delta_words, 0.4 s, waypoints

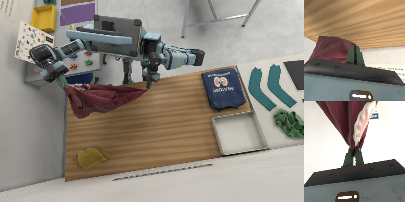R -477 652 305, 58 23 -78, 80 2 60, 8. L -109 982 440, -27 83 -49, 88 0 -47, 4. Base. Camera 1270, -8 94 32, 100 9 0

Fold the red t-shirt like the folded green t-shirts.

R right 2 up 4 tipaway 0 close 2 L right 12 up 10 away 2 ccw 3 close 4 B500500500
